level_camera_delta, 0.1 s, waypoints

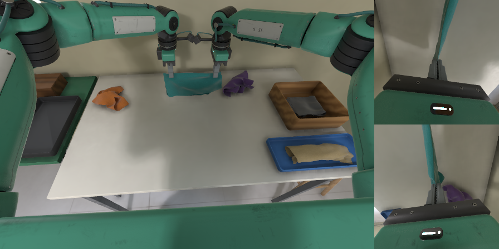R 125 419 594, -1 100 0, -6 0 100, 3. L -70 416 589, 1 100 0, 6 0 -100, 2. Head -3 53. Camera 572, 0 80 60, 100 0 0

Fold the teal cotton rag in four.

R499501500500499500501 L500500500500499500501
